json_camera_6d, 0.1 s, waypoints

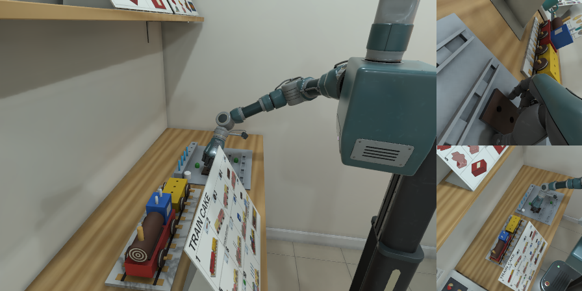R -28 107 1157, -28 85 45, -19 41 -89, 43, tips 15 7 125, 15 86 126, 6 44 74, -10 40 66, -21 39 59. Base. Camera 615, 3 -90 -43
{"arm": {"position": [-0.028, 0.107, 1.157], "rotation": [0.943, 0.331, -0.044, -0.187, 0.414, -0.891], "gripper": 0.043, "thumb": [0.015, 0.007, 0.125], "index": [0.015, 0.086, 0.126], "middle": [0.006, 0.044, 0.074], "ring": [-0.010, 0.040, 0.066], "little": [-0.021, 0.039, 0.059]}, "base": [0.000, 0.000, 0.000]}

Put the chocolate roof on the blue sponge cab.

{"arm": {"position": [-0.027, 0.108, 1.158], "rotation": [0.938, 0.342, -0.055, -0.202, 0.413, -0.888], "gripper": 0.043, "thumb": [0.015, 0.007, 0.125], "index": [0.014, 0.087, 0.125], "middle": [0.006, 0.043, 0.075], "ring": [-0.010, 0.040, 0.066], "little": [-0.022, 0.040, 0.059]}, "base": [0.001, 0.000, 0.000]}
